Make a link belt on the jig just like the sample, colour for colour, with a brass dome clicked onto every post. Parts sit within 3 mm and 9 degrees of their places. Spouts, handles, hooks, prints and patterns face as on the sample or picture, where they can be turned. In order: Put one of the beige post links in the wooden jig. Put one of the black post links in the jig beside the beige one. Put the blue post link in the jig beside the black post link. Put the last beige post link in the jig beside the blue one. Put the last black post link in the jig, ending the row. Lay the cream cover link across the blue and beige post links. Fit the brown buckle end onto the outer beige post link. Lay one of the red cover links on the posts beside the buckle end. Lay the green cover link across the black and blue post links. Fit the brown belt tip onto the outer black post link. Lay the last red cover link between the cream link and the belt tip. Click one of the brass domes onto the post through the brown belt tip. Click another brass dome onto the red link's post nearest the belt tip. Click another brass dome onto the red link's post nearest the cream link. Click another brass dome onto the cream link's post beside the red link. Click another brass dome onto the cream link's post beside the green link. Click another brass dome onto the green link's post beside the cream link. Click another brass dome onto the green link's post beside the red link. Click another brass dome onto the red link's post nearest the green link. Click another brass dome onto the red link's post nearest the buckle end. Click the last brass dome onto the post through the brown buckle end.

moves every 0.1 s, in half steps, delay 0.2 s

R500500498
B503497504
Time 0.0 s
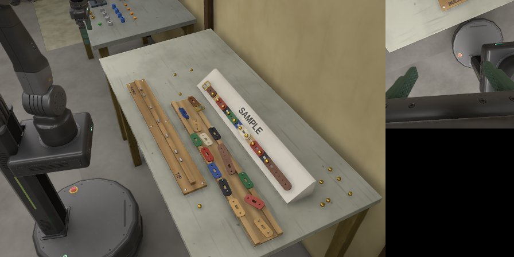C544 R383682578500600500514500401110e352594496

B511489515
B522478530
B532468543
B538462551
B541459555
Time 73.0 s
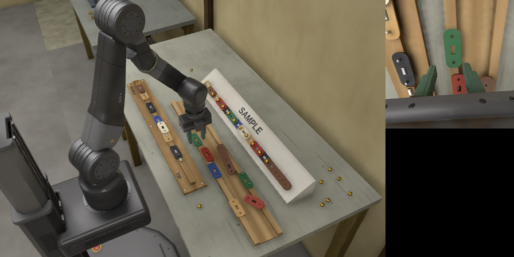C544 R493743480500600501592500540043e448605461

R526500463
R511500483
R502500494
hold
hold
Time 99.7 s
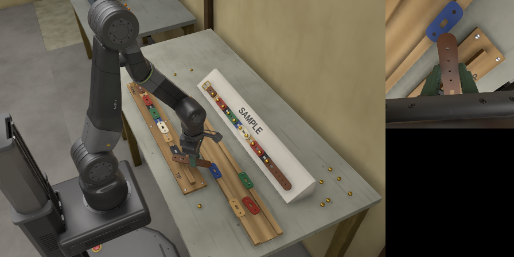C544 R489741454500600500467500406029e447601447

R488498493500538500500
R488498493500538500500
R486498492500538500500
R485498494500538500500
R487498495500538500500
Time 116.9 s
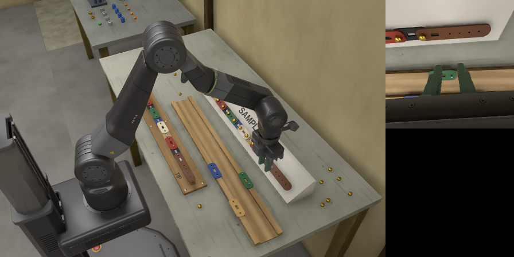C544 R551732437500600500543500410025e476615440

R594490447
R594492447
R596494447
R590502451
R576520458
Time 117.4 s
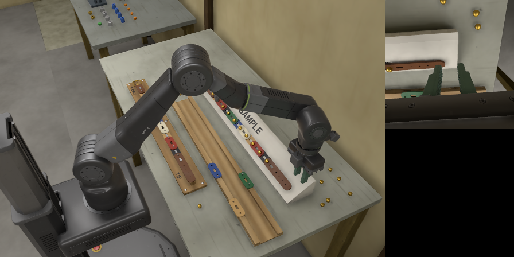C544 R577729422500600500543500410025e492628434

R554540469501500498500
R531564483
R511572494
R502556501500500500500
R499532502
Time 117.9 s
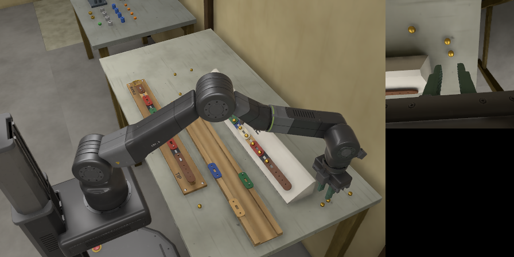C544 R593740413500600500543500410025e507647429

R497514501
hold
hold
hold
hold
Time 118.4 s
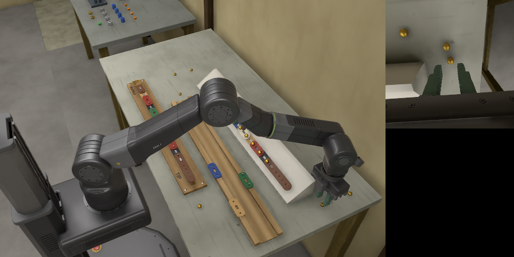C544 R593747413500600500543500410025e509651428

hold
R497496503
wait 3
R502512501
R506526500
R504532500
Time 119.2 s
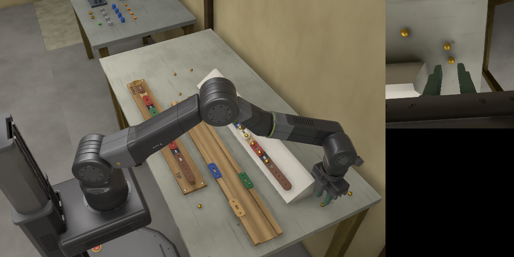C544 R593747414500600500543500410025e509651429

R500526500
R497514501
R497504501
hold
R497498501500500500475
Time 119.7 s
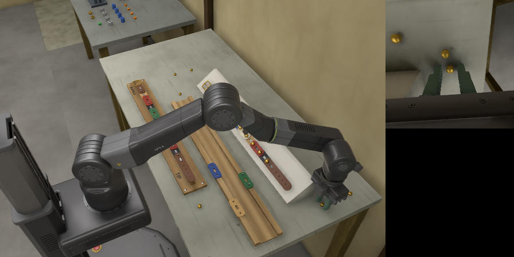C544 R594753414500600500543500410025e511655429

hold
hold
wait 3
R497496501
R497484501
R497468501
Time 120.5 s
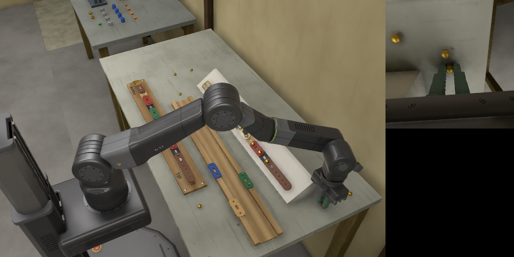C544 R594753414500600500543500410012e511655429

R498438499
R496416500
R485408505500498500500
R470416514500494500500
R447438523500490500500
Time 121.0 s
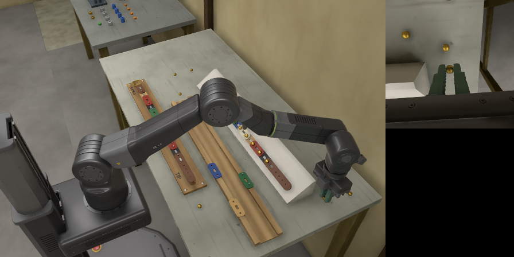C544 R594742413500600500543500410012e508650428

R425464533500484500500
R409486540500480500500
R401498545500478500500
R398504546500478500500
R399506544500478500500
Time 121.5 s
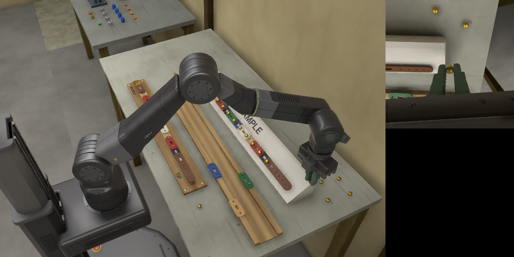C544 R579729420500600500553500415012e495631432

R399508544499478502500
R399508544499478502500
R399508544500478500500
R399508544500478500500
R399510544500476500500
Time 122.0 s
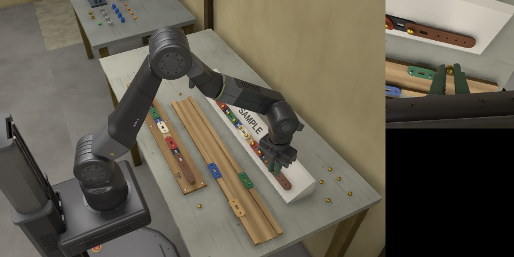C544 R552731432500600500569500428012e478616437

R399510544501478503500
R399508544501478503500
R401508545500478500500
R399508544500478500500
R399508544502478501500
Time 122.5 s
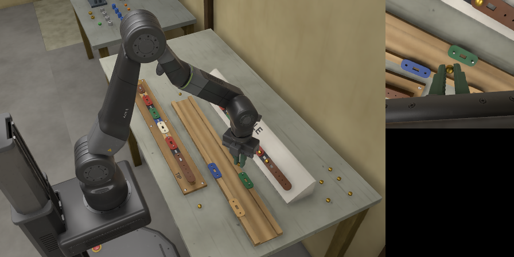C544 R525733444500600500583500444012e462607442

R400510542502478501500
R400510542500478500500
R399510544500478500500
R401508543502478501500
R407508541501478503500
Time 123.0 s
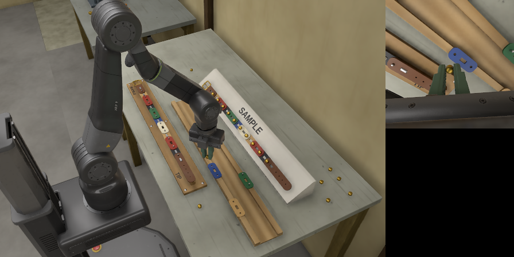C544 R499736456501600500593499462012e447601446

R417508537501480503500
R439506526500486500500
R463502517500492500500
R483500508
hold
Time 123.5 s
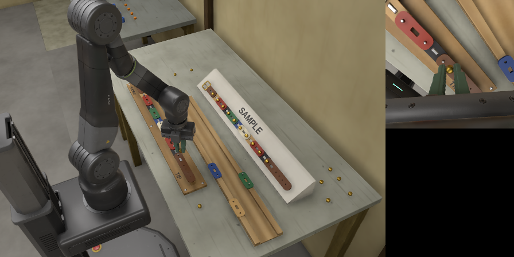C544 R476738466501600500598499480012e435598448

R501500498
hold
hold
R500500500
hold
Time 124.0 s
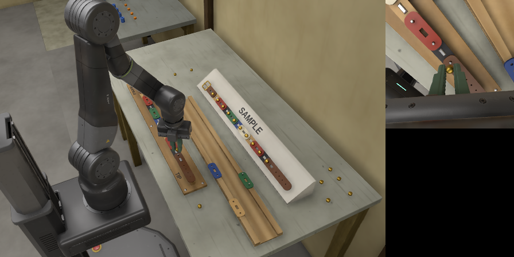C544 R474739467500600500598500481012e434598449

R503502499
hold
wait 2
R498508499
R500518500
R500524500
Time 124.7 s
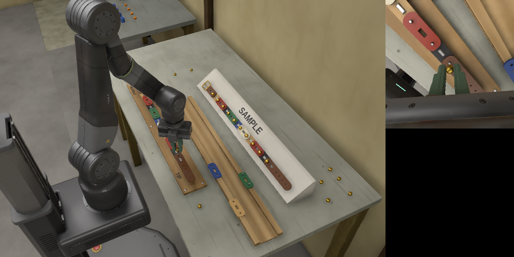C544 R474739467500600500598500481012e435598449

R500524500
R500520500
R499516497
R499518497
R498518499
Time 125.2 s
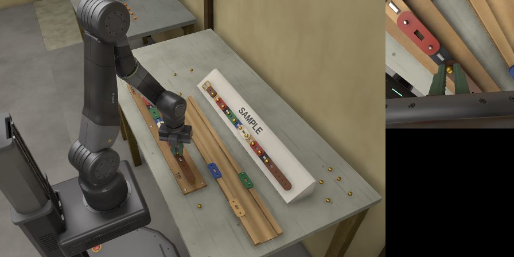C544 R474745467500600500598500481012e439601454

hold
R498514499
hold
hold
R498506499
R498502499500500500510
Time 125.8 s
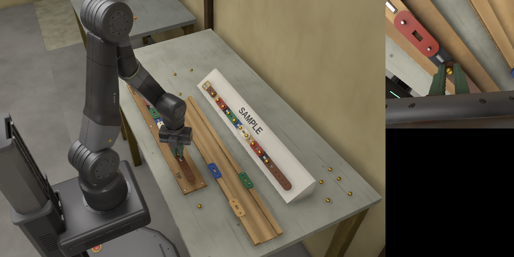C544 R474746467501600500598499481012e441602456

hold
hold
hold
hold
hold
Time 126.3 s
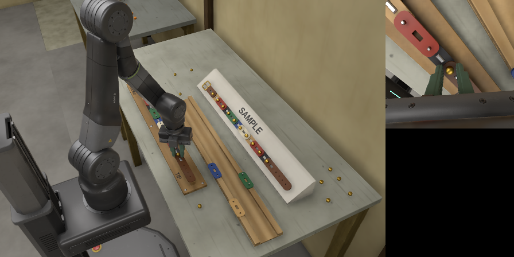C544 R474746467501600500598499481022e441602456

R500498500
R500488500
R500478494
R506472474
R516476452500500500503
R527488427
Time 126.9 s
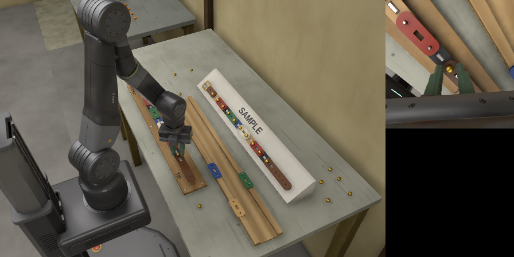C544 R474744466501600500598499481022e439600453

R535500406
R539504397
R537506396
R537510396
R537514396
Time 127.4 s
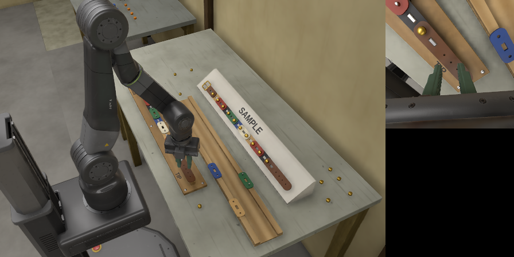C544 R482741446500600500598500481025e442599443

R537518403
R533520412
R524516434
R515512461
R507506483
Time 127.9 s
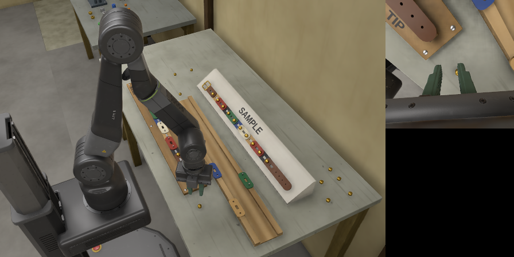C544 R491745420500600501598500481025e455602432

hold
R498498499
hold
hold
hold
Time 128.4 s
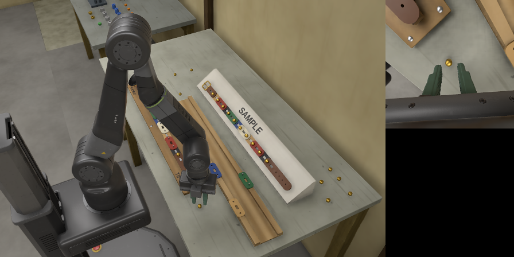C544 R493747415500600500598500481025e458604429

R499514502
R497528503
R497534503
R499528502
R500516500
R498506499
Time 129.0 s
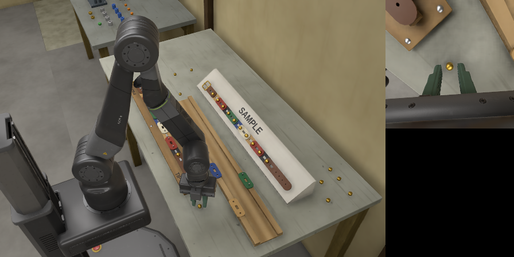C544 R493751415500600500598500481025e463606430

R498500499500500500500
R497498501500500500475
hold
hold
hold
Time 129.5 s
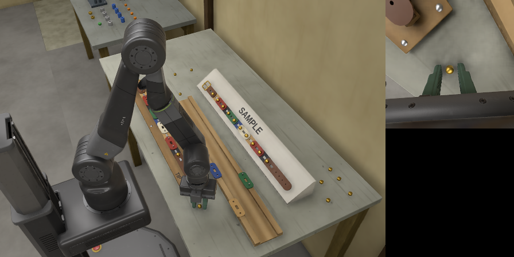C544 R493754415500600500598500481025e466608430

R500498500
R500486500
R497470503
R490454519
R483448541
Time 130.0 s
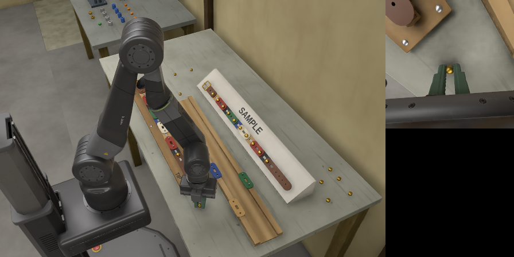C544 R493752415500600500598500481012e465607430

R473460569
R464476591
R461488603
R458492604
R460494605
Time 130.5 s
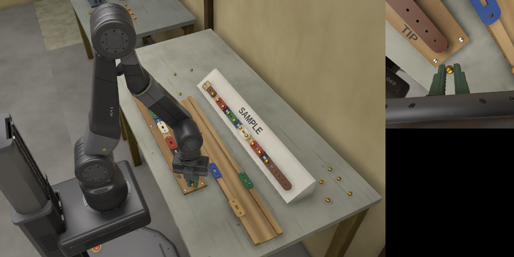C544 R487742432501600499598499481012e448600436

R458494604
R460492605
R461492603
R462494599
R464494589
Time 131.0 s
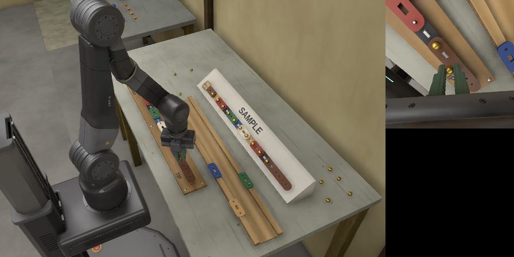C544 R476740459501600499598499481012e438598446

R474496567
R484498543
R494500519
hold
R500498500502500501500
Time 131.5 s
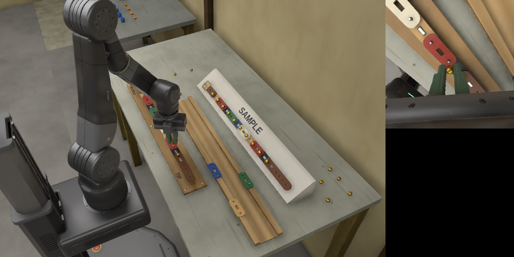C544 R469739477501600499598499481012e432599453

hold
hold
R500510500
R498520499
R498526499
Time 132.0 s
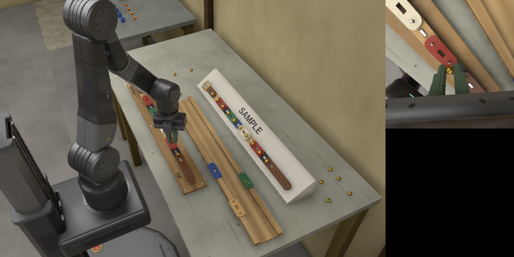C544 R469739478500600500598500481012e432599453

R501524498
R501520498
R499516497
R498514499
R498516499
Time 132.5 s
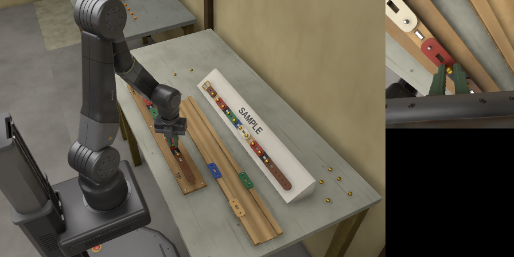C544 R469745478500600500598500481012e436601459

hold
hold
hold
hold
R499506497
R499502497499500502510
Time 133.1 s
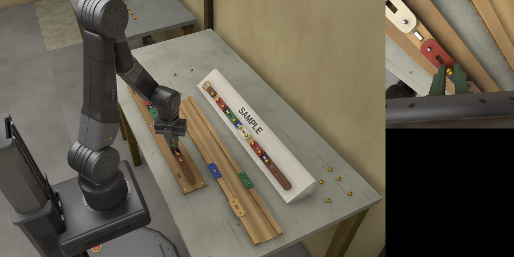C544 R469746478500600500598500481012e437602461

hold
hold
hold
hold
hold
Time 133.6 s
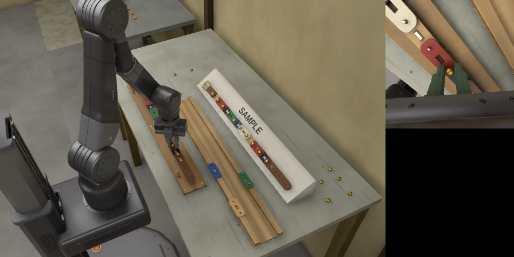C544 R469746478500600500598500481021e437602460

R500500500
R500494500
R501488498
R499482497
R500482500
R500490500
hold
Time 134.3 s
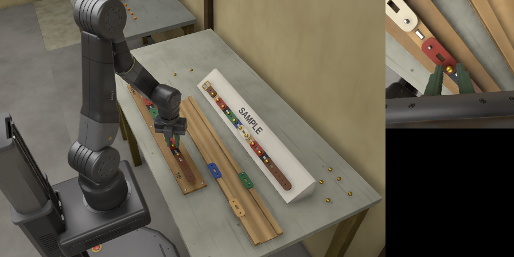C544 R469744477500600500598500481022e436601458

hold
R498500499500500500478
hold
R501498498
hold
hold
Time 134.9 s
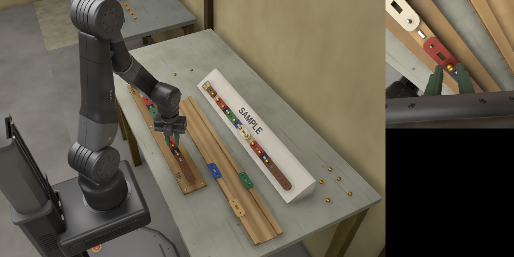C544 R469743478500600500598500481022e435601457

hold
R498502499
R498506499
R500508500
R500506500
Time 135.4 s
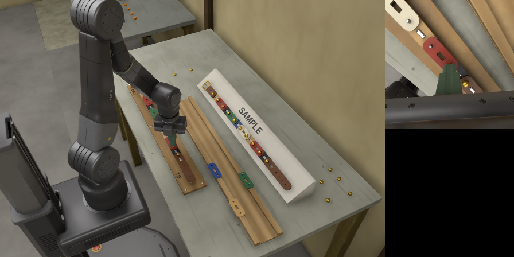C544 R469743477500600500598500481000e435601457

R501510498
R501514498
R501516498
R499520497
hold
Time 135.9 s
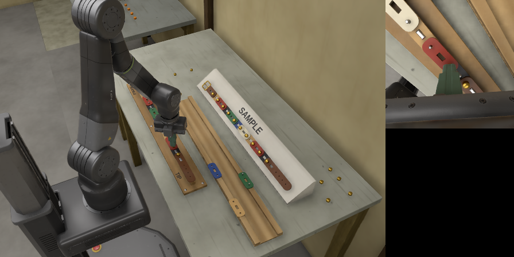C544 R469744478500600500598500481000e436601458

hold
R499506497
R501494498
R511482494
R528474486500500500525
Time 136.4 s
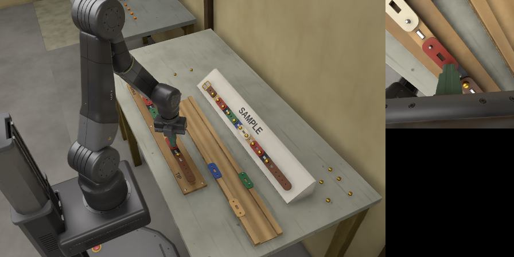C544 R469744478500600500598500481000e436601458

R555476473
R579482462
R595486455
R601488451
R603488452
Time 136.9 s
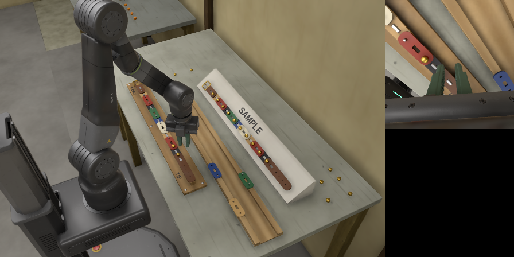C544 R483738471499600500598501481025e438600452

R601488451499500497500
R601488452
R601488452
R603490452
R601490452
